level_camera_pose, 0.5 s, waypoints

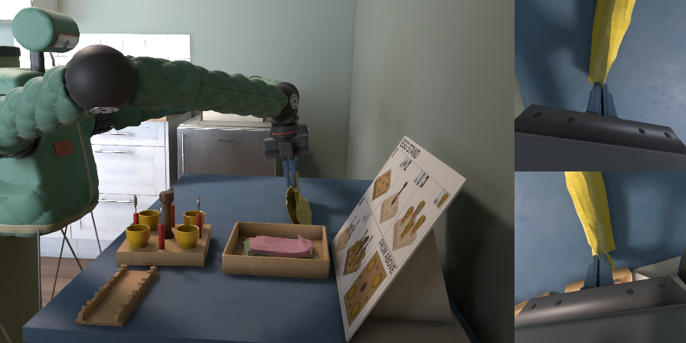R 94 305 1236, 16 99 -2, 98 -16 -10, 2. L 113 304 1435, 16 99 -2, -98 16 10, 2. Base. Camera 419, 0 22 98, 100 -2 0
R523576559516599498598484490002 L528576609516599498402516510002 B500500500

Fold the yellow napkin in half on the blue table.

R513582560526596497596474490000 L518582610526597497404526510000
